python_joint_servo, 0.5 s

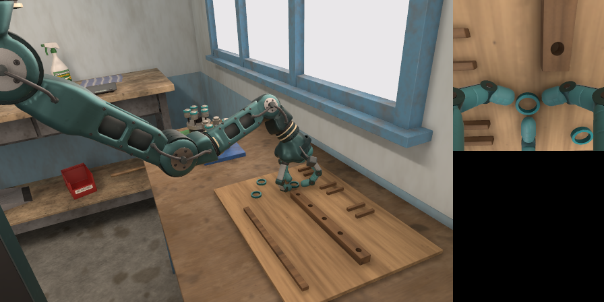R joints -17 40 65 -28 -77 -136, 628 118 7, 0 0 -100, -88 47 0, 37, tips 0 -27 137, 23 13 136, -23 14 137. Torso joints 586. Base. Camera 286 -580 498, 20 88 -43, 96 -27 -10
arm.servo_j([-0.299, 0.705, 1.133, -0.484, -1.335, -2.366])
arm.gripper.move(0.037)
arm.move_thumb(0.000, -0.027, 0.137)
arm.move_index(0.023, 0.013, 0.136)
arm.move_middle(-0.023, 0.014, 0.137)
torso.move(0.586)
base.move(0.000, 0.000, 0.000)

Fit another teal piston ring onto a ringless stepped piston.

arm.gripper.move(0.023)
arm.move_thumb(0.000, -0.020, 0.137)
arm.move_index(0.016, 0.009, 0.137)
arm.move_middle(-0.016, 0.009, 0.137)
